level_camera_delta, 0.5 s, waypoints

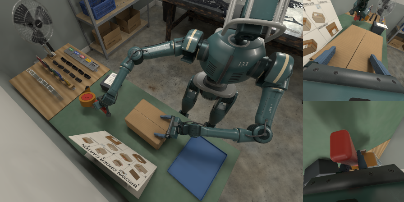R -387 877 511, -57 77 26, -68 -28 -68, 22. L 21 830 341, -85 42 31, 35 0 94, 105. Base. Camera 1830, -3 85 52, 100 3 0

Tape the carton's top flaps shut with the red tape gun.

R510460460462518507478 L502509500500500497500 B500500500
